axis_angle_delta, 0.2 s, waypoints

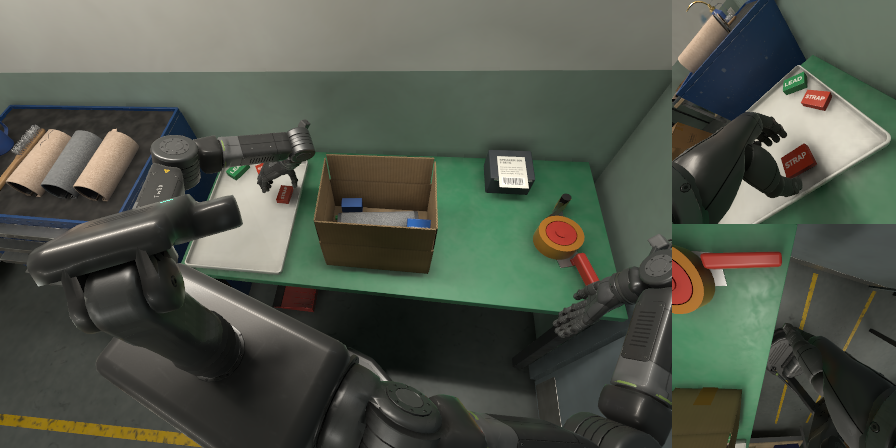R 432 -408 153, 4 90 -43, -22 -41 -88, 27, tips 56 104 75, 26 141 100, 4 150 106, -18 145 98, -40 123 85. L 506 350 65, 0 0 -100, 27 -96 0, 66, tips 15 -6 124, 21 -87 125, 4 -88 125, -12 -88 122, -28 -90 109. Base. Camera -4 -224 945, 42 33 -84, 46 -88 -12

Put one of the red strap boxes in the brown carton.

right position: 0.0 0.0 0.0; gripper: 2.7; index: 0.0 0.3 -0.4; middle: 0.0 0.3 -0.4; ring: 0.0 0.0 0.0; little: 0.0 -0.1 0.0
left position: 0.0 0.0 -1.1; rotation: -0.42 0.79 -0.44 0.5; gripper: 5.6; thumb: 0.0 -0.5 0.0; index: 0.0 0.5 0.0; middle: 0.0 0.5 0.0; ring: 0.0 0.4 0.0; little: 0.0 0.4 0.0
base: 0.0 0.0 0.0
